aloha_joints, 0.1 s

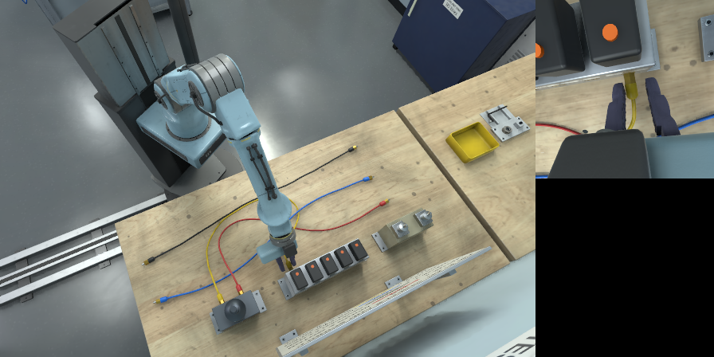R joints 15 39 -5 103 -71 5 79, 652 -220 62, 53 -29 -80, -49 -87 0, 23. Torso joints 505. Camera 688 -394 975, -24 34 -91, 82 58 1
[0.264, 0.688, -0.082, 1.791, -1.248, 0.082, 1.385, 0.32, 0.505]

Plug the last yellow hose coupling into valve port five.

[0.342, 0.641, 0.031, 1.823, -1.255, 0.101, 1.286, 0.32, 0.505]
